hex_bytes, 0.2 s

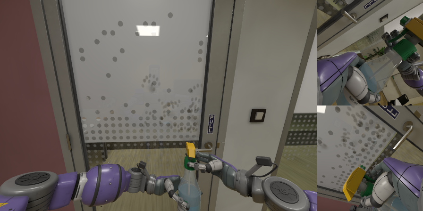R 113 274 331, -98 1 18, 17 24 95, 48, tips 17 15 125, 24 76 125, 6 79 125, -10 41 60. L 111 382 281, 67 -3 -74, -73 -19 -65, 61, tips 16 -11 124, 20 -89 127, 3 -86 125, -13 -88 121. Base. Head 10 12. Camera 645, 0 21 98, 100 0 0

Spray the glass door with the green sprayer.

7E87D48B48ED7DA82481280178781A80284F80F80084280F8008008007E28767B28E98347FA860800800800800800800800800800800800800800800800800800
